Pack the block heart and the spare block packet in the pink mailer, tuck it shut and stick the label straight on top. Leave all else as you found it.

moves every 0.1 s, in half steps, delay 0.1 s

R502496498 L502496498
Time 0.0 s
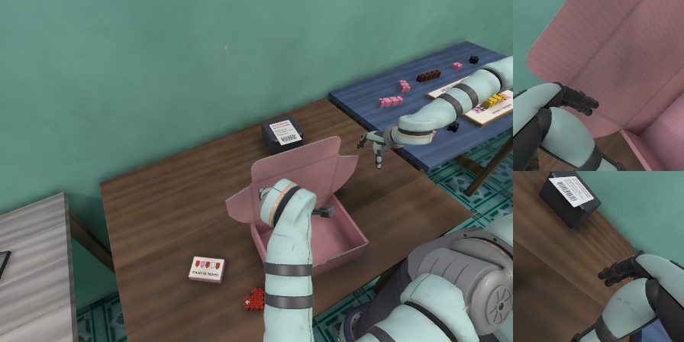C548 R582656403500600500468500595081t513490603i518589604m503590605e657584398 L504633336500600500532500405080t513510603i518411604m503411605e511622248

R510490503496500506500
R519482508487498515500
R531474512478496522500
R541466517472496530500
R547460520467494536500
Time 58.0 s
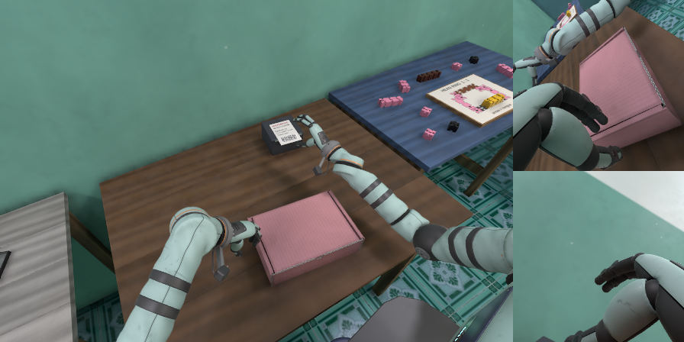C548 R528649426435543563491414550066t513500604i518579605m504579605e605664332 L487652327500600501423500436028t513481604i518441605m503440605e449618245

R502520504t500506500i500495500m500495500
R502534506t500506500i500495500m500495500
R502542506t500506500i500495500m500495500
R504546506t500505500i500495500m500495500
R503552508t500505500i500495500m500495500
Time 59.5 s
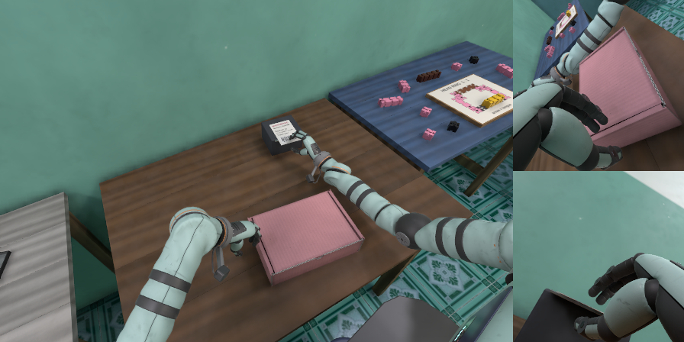C548 R526671437435542563492414550025t513519604i518557605m504557605e593658337 L487652327500600500423500436028t513481604i518441605m503440605e449619245

R497496512t500504500i500495500m500495500
R500496506t500504500i500495500m500495500
Rt499504500i500495500m500495500
Rt499504500i500495500
Rt500505500i500495500m500500499
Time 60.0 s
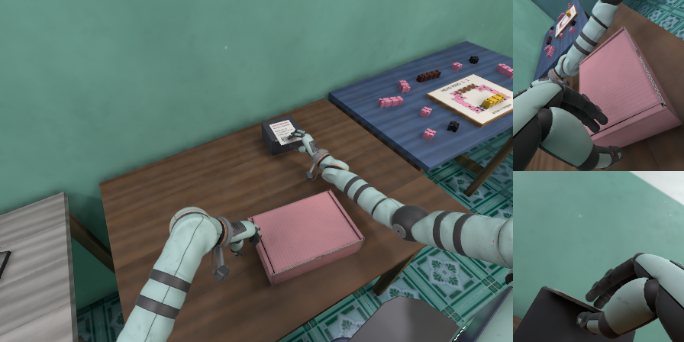C548 R525671440435542563492414550013t513525605i518549605m504551606e591654340 L487652327500600500423500436028t513481604i518441605m503440605e449619245

Rt500505500i500494500
Rt500505500i500494500
Rt500505500i500499499
Rt500505500i500500499
Rt500505500i500500499
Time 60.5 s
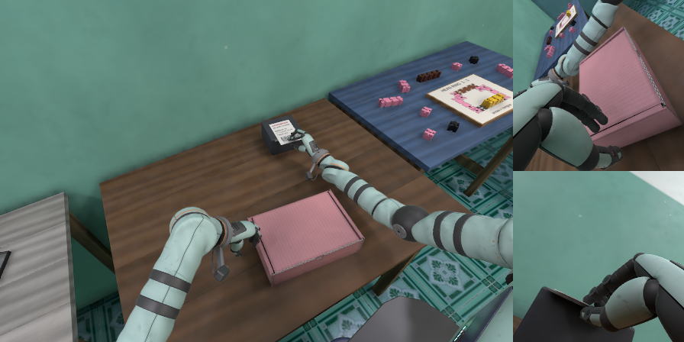C548 R525670440435542563492414550004t513532605i518545606m504551605e591654340 L487652327500600500423500436028t513481604i518441605m503440605e449619245

Rt500502499i500496498
Rt500504498i499491497m500499500
Rt501508496i499489496m500498499
Rt501510496i499488496m500497499
hold
hold
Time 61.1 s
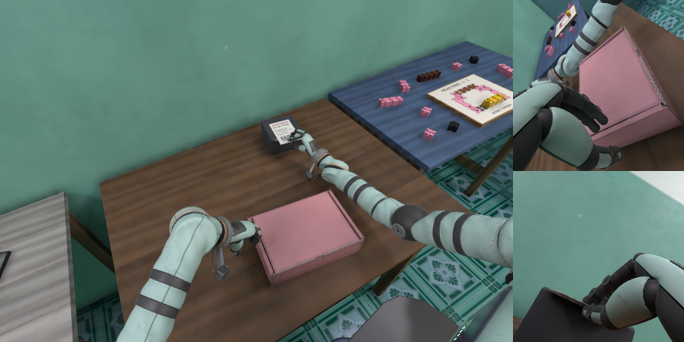C548 R525670440435542563492414550000t512534604i518543606m504550605e591654340 L487652327500600500423500436028t513481604i518441605m503440605e449619245

R500478500t502509497
R500458504
R497442512
R495436518
R494432522
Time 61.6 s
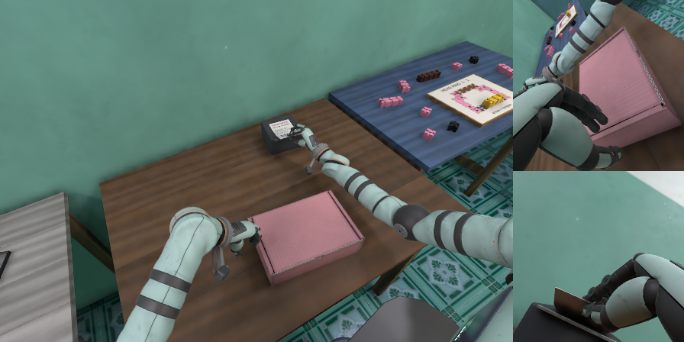C548 R525663442435542563492414550000t513534604i520542606m504548604e592654341 L487652327500600500423500436028t513481604i518441605m503440605e449619245

R494430520t501507498i497492497
R497422512t502505498i498493497
R498416498498498498500t502506498
R503434466492496495500t503507498
R507458432488494493500t503509497
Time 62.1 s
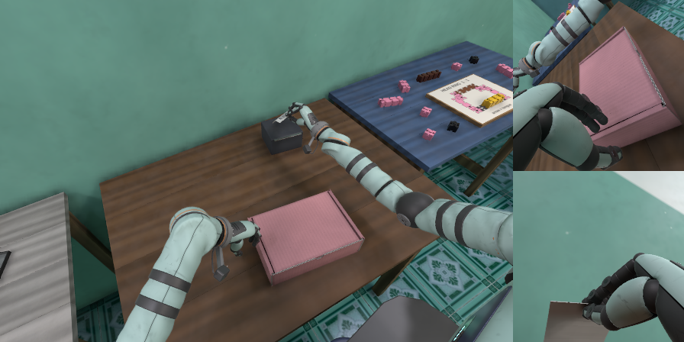C548 R523644446435544562491414551000t512534604i518540605m504549604e596649348 L487652327500600500423500436028t513481604i518441605m503440605e449619245

R509472414487494491500t504511496m500498499
R505478410485494491500i498494498
R503482410485494493500
R503484410485496493500e533512488
R501484410487496491500t504510497i499492497m500498499e521512486
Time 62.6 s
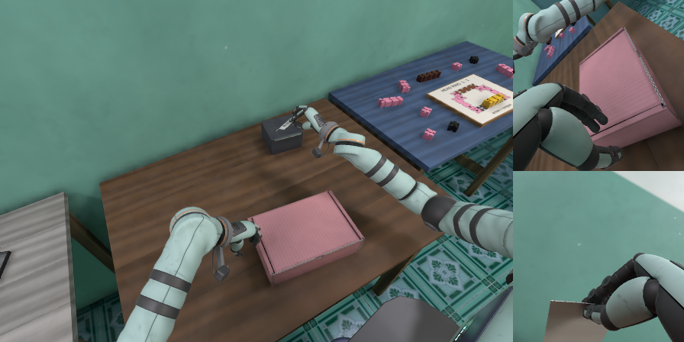C548 R524636424436556553483423561000t512534604i518541605m504549604e613655345 L487652327500600500423500436028t513481604i518441605m503440605e449619245

R501486410487498491500e506518478
R501490408486502493500e490526469
R499492404488504493500
R498496402492506493500
R500500402494508498500
